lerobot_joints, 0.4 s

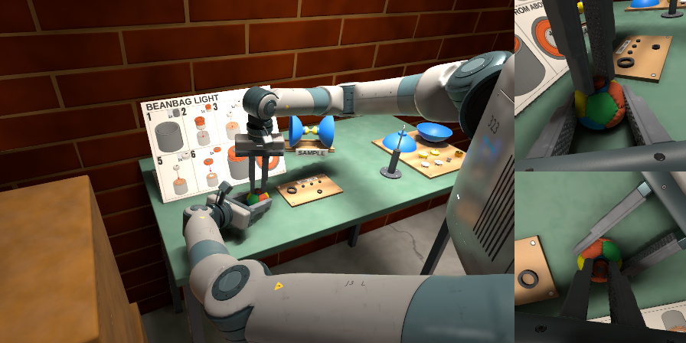R joints 47 56 -51 117 -109 101 125, 514 -345 62, 0 0 -100, 96 26 0, 20. L joints 60 -9 -92 48 -34 51 -98, 511 -348 20, -40 -87 -31, -91 42 0, 56. Torso joints 793. Base. Camera 376 406 616, 16 -82 -55, -98 -20 2
{"right_j1.pos": 47.3, "right_j2.pos": 56.1, "right_j3.pos": -50.6, "right_j4.pos": 116.7, "right_j5.pos": -109.4, "right_j6.pos": 101.1, "right_j7.pos": 125.3, "right_grip.pos": 16, "left_j1.pos": 59.7, "left_j2.pos": -9.0, "left_j3.pos": -91.8, "left_j4.pos": 47.7, "left_j5.pos": -34.3, "left_j6.pos": 50.8, "left_j7.pos": -98.2, "left_grip.pos": 44, "t1.pos": 792.7, "forward.pos": 0.0, "left.pos": 0.0, "turn_left.pos": 0.0}

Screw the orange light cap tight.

{"right_j1.pos": 46.5, "right_j2.pos": 55.4, "right_j3.pos": -50.1, "right_j4.pos": 116.2, "right_j5.pos": -110.4, "right_j6.pos": 101.8, "right_j7.pos": 134.0, "right_grip.pos": 9, "left_j1.pos": 59.6, "left_j2.pos": -9.0, "left_j3.pos": -91.8, "left_j4.pos": 47.7, "left_j5.pos": -34.3, "left_j6.pos": 50.8, "left_j7.pos": -98.3, "left_grip.pos": 43, "t1.pos": 792.5, "forward.pos": 0.0, "left.pos": 0.0, "turn_left.pos": 0.0}
